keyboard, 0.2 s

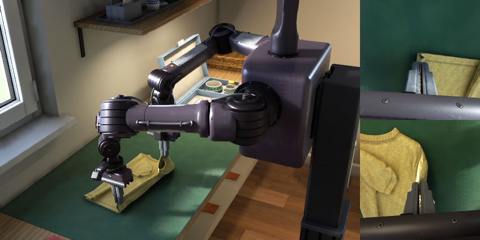R -76 848 1369, 0 100 0, 88 0 -47, 3. L -224 903 1173, 6 100 -4, -85 8 51, 2. Base. Camera 954, -1 46 89, 100 2 0

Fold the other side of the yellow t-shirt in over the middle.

R> a19 r1 w11 e2 x2 L> a7 w4 k1 l1 x2
